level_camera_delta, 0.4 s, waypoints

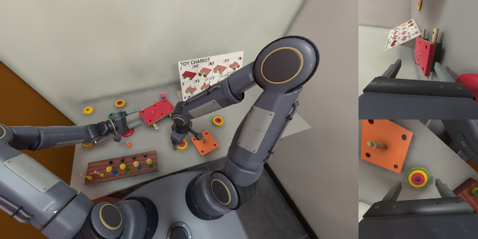R 11 616 297, 0 100 0, -55 0 -83, 91. L -218 584 421, 77 24 59, -19 97 -15, 90. Base. Camera 669, 0 82 57, 100 0 0

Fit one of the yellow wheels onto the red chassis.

R500510500500500500500 L504507502501500499500 B500500500
